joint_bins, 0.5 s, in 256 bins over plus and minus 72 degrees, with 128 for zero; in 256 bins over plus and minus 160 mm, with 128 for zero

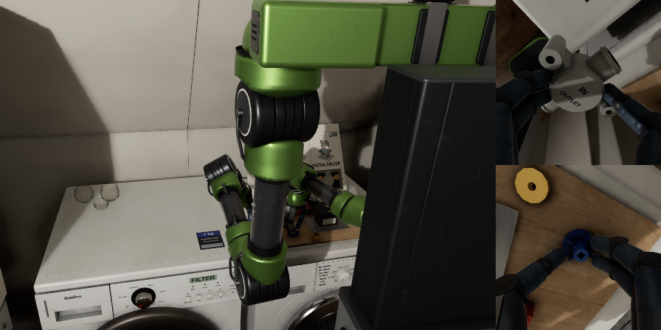R joints -32 23 75 -35 -93 -100, 561 20 38, -5 7 -100, -62 78 8, 25, tips 0 -21 146, 12 20 147, -12 21 146. L joints 10 -2 117 35 -91 143, 458 210 94, -11 -13 -98, 78 -63 0, 48, tips 0 32 145, 12 -33 147, -12 -33 147. Torso joints 691. Base. Camera -576 375 772, 91 -15 -40, -15 -99 3

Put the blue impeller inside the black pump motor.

128 128 128 128 128 128 26 128 134 128 128 124 128 128 124 128 128 128 128 128 128 128 68 128 128 128 128 128 128 128 128 128 128 128 128 128
